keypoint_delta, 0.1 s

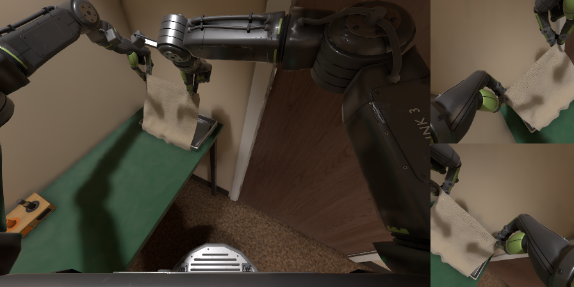R -73 333 477, -7 100 3, 29 -1 96, 0, tips 16 40 125, 24 51 126, 8 48 126, -10 43 56, -22 42 51. L -245 336 562, 0 100 -1, -67 -1 -75, 0, tips 15 -41 124, 25 -50 126, 6 -52 125, -10 -43 56, -22 -42 51. Base. Head 0 52. Camera 554, 0 79 61, 100 0 0

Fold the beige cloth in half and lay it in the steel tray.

R500500500t500515495i498493497m498494497r500500500l500500500 L500500500t501489495i497507497m499506497r500500500l500500500 B500500500 E499500
